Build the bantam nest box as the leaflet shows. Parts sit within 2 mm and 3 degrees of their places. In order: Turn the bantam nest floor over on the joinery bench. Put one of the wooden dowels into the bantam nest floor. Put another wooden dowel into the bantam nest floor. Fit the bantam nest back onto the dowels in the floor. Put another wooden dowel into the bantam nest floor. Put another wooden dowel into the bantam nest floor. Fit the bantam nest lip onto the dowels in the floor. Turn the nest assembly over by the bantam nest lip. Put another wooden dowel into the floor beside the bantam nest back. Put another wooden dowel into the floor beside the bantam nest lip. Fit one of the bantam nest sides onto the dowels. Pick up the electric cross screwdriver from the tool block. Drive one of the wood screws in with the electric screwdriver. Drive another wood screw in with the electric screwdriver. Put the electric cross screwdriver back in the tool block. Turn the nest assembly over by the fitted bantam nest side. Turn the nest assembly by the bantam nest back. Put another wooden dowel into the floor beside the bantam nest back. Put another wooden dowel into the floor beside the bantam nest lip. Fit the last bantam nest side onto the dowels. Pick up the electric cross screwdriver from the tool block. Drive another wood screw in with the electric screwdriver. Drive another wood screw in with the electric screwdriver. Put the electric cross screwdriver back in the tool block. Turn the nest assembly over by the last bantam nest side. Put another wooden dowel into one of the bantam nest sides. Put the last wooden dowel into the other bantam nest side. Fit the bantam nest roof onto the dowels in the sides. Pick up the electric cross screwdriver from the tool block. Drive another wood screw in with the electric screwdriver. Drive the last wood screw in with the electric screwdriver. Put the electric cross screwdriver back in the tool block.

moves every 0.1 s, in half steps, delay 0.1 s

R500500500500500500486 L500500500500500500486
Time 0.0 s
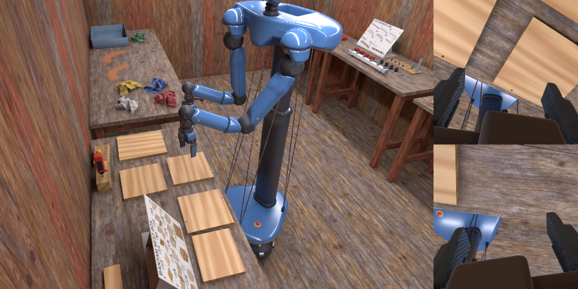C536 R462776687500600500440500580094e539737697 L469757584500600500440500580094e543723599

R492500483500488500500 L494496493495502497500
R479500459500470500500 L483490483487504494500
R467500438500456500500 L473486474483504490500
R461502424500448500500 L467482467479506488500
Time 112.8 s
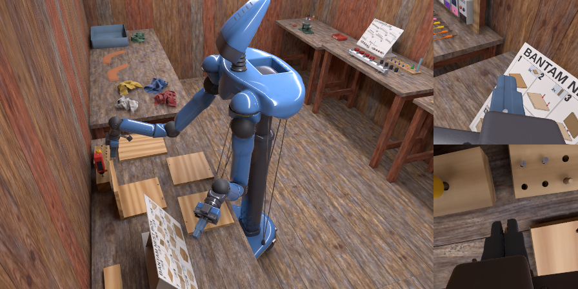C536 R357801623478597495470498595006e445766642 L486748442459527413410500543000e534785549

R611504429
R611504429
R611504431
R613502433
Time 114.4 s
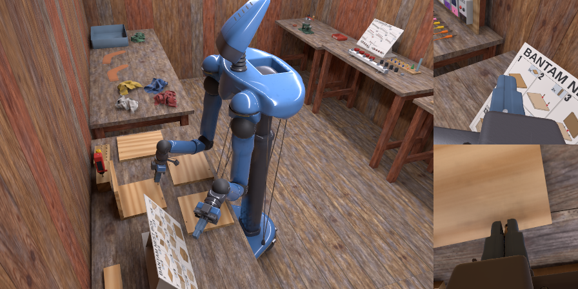C536 R422811585476597492469500595006e489784642 L486748442459527413410500543000e534785549

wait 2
R500504500
R500508500
R502512500
R502514500
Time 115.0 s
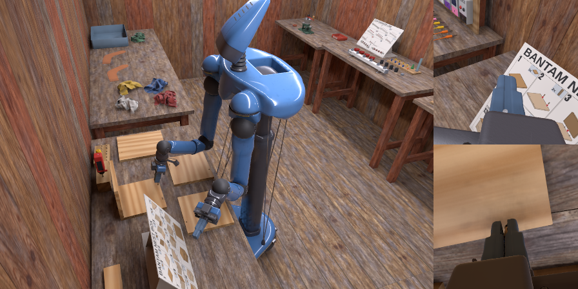C536 R422812585476597492469500595006e490784643 L486748442459527413410500543000e534785549

R500510500
hold
hold
hold
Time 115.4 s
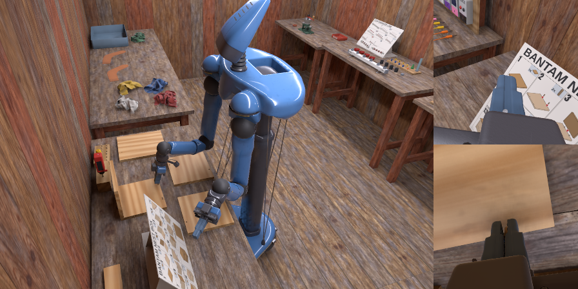C536 R422814585476597492469500595006e490784643 L486748442459527413410500543000e534785549

R502510500
R502516500
R502510500
R502502500500500500510
R502500500500500500508
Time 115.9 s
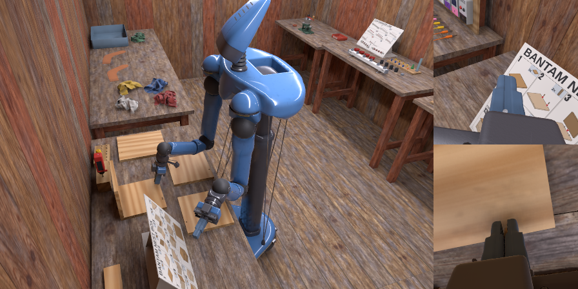C536 R422815585475597492469500595006e490784643 L486748442458527413410500543000e534785549

hold
hold
hold
R502488502
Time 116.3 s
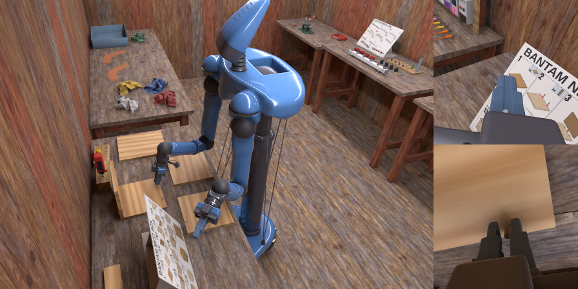C536 R422815585475597492469500595014e490784643 L486748442459527413410500543000e534785549

R504476502
R502480500
R502490500
hold
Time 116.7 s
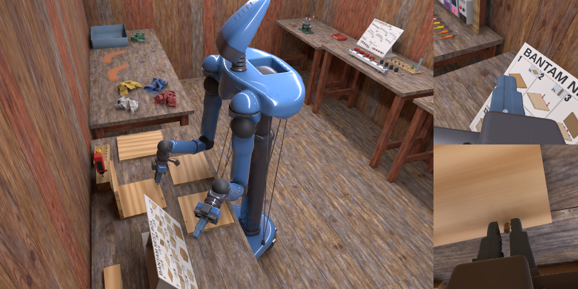C536 R423811586475597492469500595014e490784643 L486748442459527413410500543000e534785549

R500500500
R500500500500500500486
hold
hold
R500500500
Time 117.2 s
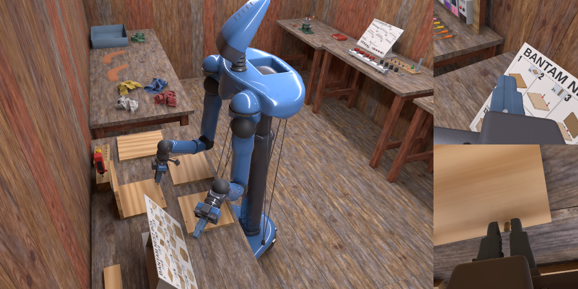C536 R423811586475597492469500595007e490784643 L486748442459527413410500543000e534785549

hold
hold
R500500500
R500508500
R500516500
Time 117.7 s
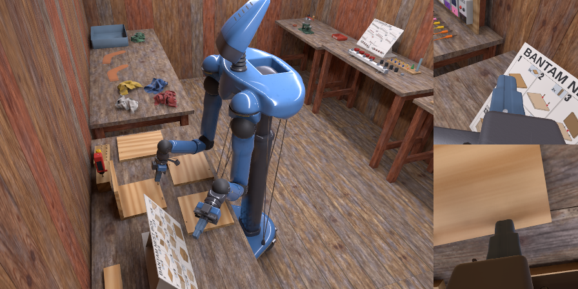C536 R423811586475597492469500595000e490784643 L486748442459527413410500543000e534785549

R500518500
R500518500
R500526500
R500528500
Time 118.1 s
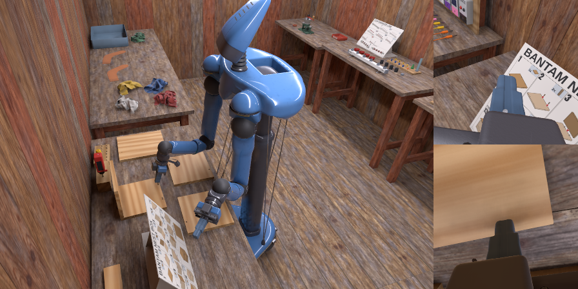C536 R423813586475596491469500595000e490784643 L487748442458527413410500543000e534785549

R502528502
R502530502
R502530502502500496500
hold
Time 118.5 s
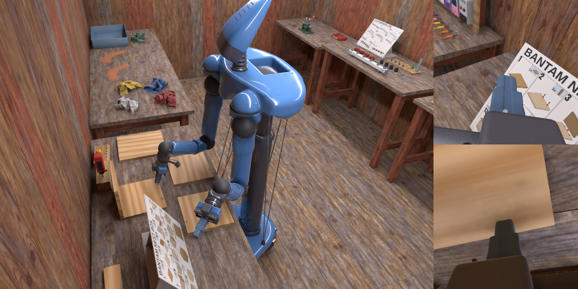C536 R423814585474596491469500595000e491784644 L487748443458526413410500543000e534785549

hold
R500506502 L473498503500508496540
R500482504 L451496508501516494540
R492460513498502504500 L434496512501522490540
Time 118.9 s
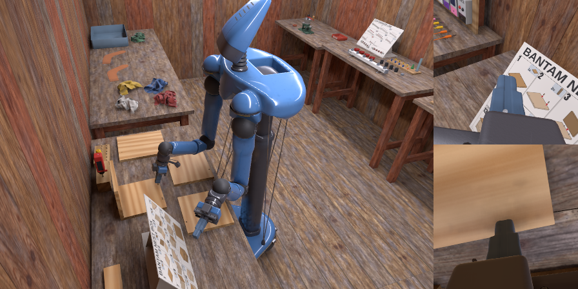C536 R423813586475597492469500595000e490784643 L483748443455527415412501547000e533785547

R488450529495506509500 L426492515501528488540
R482452550494510513500 L417492522502534486540
R474452567494512517500 L404492527502538484540
R465452587496514520500 L392496529502542482540
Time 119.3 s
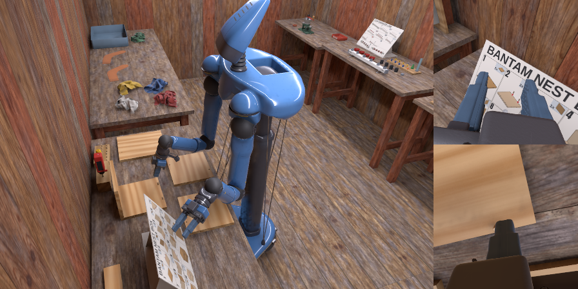C536 R419803594467594490474501596000e493785647 L466747447440534427425509565057e527784537

R462450602497518522500 L387500533502546480530
R460450612499520524500 L391504537501548478500
R462448616499520526500 L397506540501550476500
R464448619501520526500 L404510541501548476500
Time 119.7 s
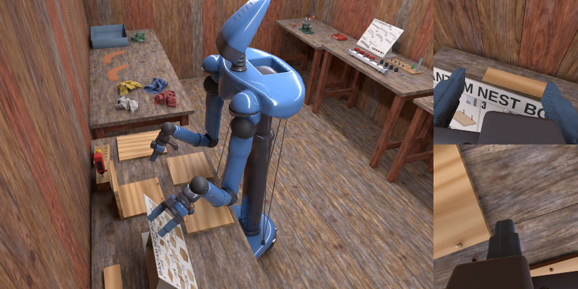C536 R411792617451587493487500599000e500785653 L441747454425545451454518587094e515779525

R465446621503522527500 L411516540501548474500
R465446621505522529500 L417522540503546474500
R467446621505522529500 L420522543503546474500
R471446621507524529500 L426524544501548474500
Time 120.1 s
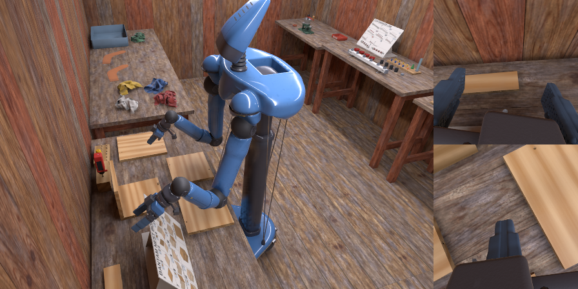C536 R403780644434575503503498600000e505785654 L421751463423561480492522597094e502771516

R473444622507526529500 L430526544503548476500
R475442622506524531500 L430528546503548476500
R477442624508524531500 L432530548503548478500
R481442623509524529500 L434534550504546480500
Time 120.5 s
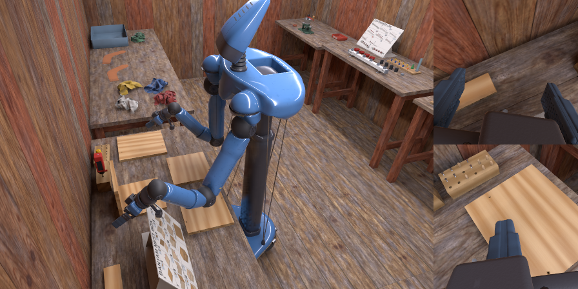C536 R398768671421558519521496598000e505785653 L405757474434575509533518593094e489761511

R484442619507524529500 L438538551506546483500
R485448609507522529500 L443538552506544485500
R489454595507518525500 L450536548505540489500
R493462578506514519500 L459534541507534493500
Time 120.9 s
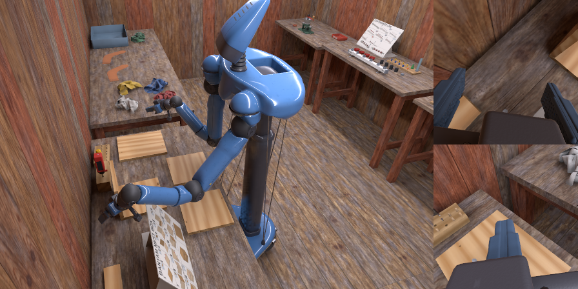C536 R395756695415539535538498593000e500785654 L392766485451581532564508576094e477750509

R495470562504512517500 L468528534505526495500
R496476548505510513500 L477522527502520496500
R500482534503506510500 L483516520502514498500
R500490518 L493508511500508498500
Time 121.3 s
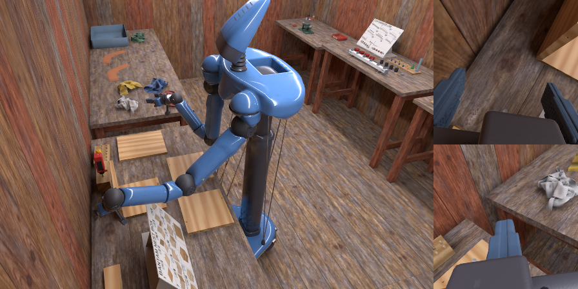C536 R394749708414528543545499589000e498785655 L385772492462582544578503562094e471743509

hold
hold
hold
L500500500
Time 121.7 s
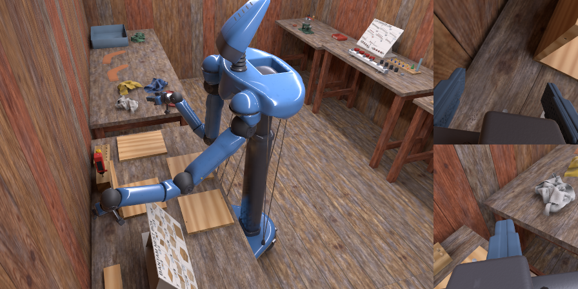C536 R394749710414527544546500589000e497785656 L384772493464582544580503560094e471743509

hold
B500503499
B499508498
B498515497
B497521496
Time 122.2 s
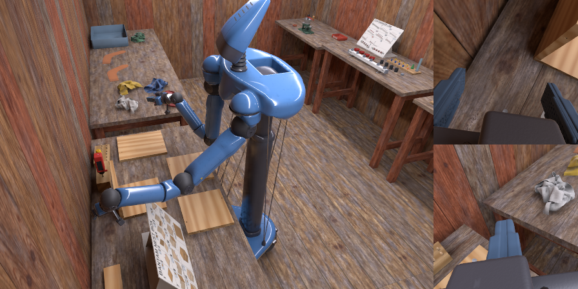C536 R395749708415527544546500589000e499785653 L384772492464582544580503560094e471743507

B496527494
B494532492
B494537491
R502498500 B494541490
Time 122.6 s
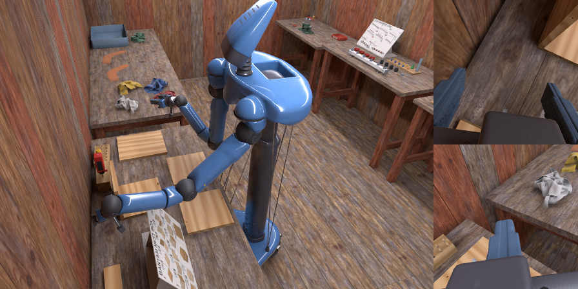C536 R403749700415527546548500588000e504785645 L388772484465582545581503558094e474743499

B493545489
B492548489
B492552488
B492555487
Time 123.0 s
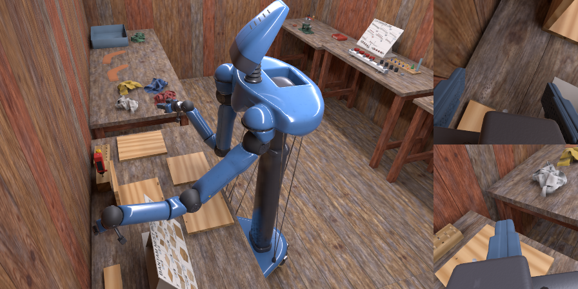C536 R415749686417527549551500586000e514785628 L393772470466582546583503556094e480743484

B491557486
B491558487
B491559487
B491559486
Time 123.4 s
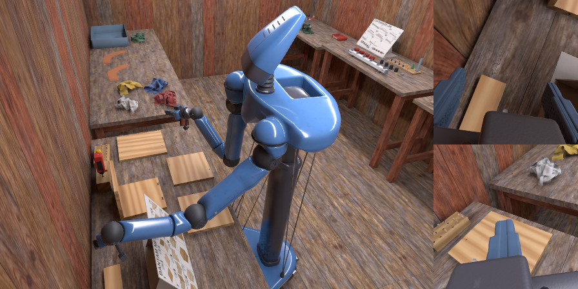C536 R431749667419527552554500584000e527785606 L400772453468582548585503552094e486743463

B491558486
B492557486
B492556487
B492553488
